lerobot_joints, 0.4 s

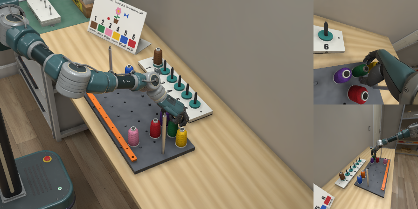R joints 79 75 -104 85 50 -46 72, 548 -506 892, 0 1 -100, 79 -62 -1, 49, tips 15 15 124, 24 79 126, 6 79 125, -10 40 66, -21 39 60. Torso joints 750. Base. Camera -129 -1621 2140, 35 66 -67, 89 -45 2
{"j1.pos": 79.1, "j2.pos": 74.6, "j3.pos": -104.0, "j4.pos": 85.3, "j5.pos": 50.3, "j6.pos": -46.4, "j7.pos": 72.0, "grip.pos": 51, "thumb_x.pos": 14.8, "thumb_y.pos": 14.9, "thumb_z.pos": 124.2, "index_x.pos": 24.2, "index_y.pos": 78.9, "index_z.pos": 125.6, "middle_x.pos": 6.3, "middle_y.pos": 78.6, "middle_z.pos": 125.4, "ring_x.pos": -9.8, "ring_y.pos": 40.2, "ring_z.pos": 66.2, "little_x.pos": -21.0, "little_y.pos": 38.8, "little_z.pos": 59.8, "t1.pos": 749.8, "forward.pos": 0.0, "left.pos": 0.0, "turn_left.pos": 0.0}

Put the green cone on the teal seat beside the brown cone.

{"j1.pos": 77.7, "j2.pos": 74.0, "j3.pos": -104.1, "j4.pos": 84.6, "j5.pos": 49.2, "j6.pos": -45.3, "j7.pos": 73.4, "grip.pos": 51, "thumb_x.pos": 14.7, "thumb_y.pos": 15.0, "thumb_z.pos": 124.2, "index_x.pos": 24.2, "index_y.pos": 79.0, "index_z.pos": 125.6, "middle_x.pos": 6.3, "middle_y.pos": 78.7, "middle_z.pos": 125.3, "ring_x.pos": -9.8, "ring_y.pos": 40.3, "ring_z.pos": 66.2, "little_x.pos": -21.2, "little_y.pos": 39.2, "little_z.pos": 59.4, "t1.pos": 749.8, "forward.pos": 0.1, "left.pos": 0.0, "turn_left.pos": 0.0}
